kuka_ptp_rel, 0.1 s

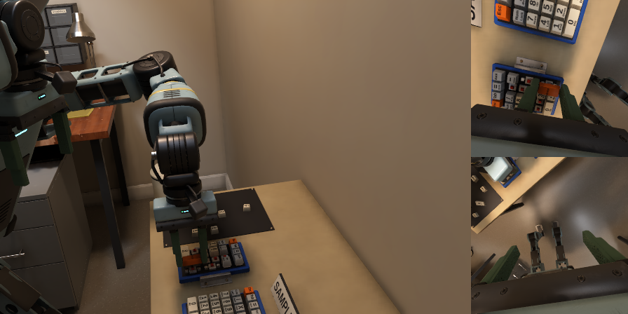R joints 151 32 -81 118 -56 99 -89, 351 -101 282, 0 0 -100, 0 -100 0, 110. L joints 131 9 -108 81 -78 70 2, 545 -14 48, 4 -9 -99, -92 -39 0, 36. Torso joints 347. Base. Camera 801 -652 546, -22 89 -40, 98 21 -6

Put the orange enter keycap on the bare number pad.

L: PTP_REL {A1 -0.02, A2 -0.08, A3 0.00, A4 -0.05, A5 0.00, A6 -0.01, A7 0.03}
L: GRIP(33.5)
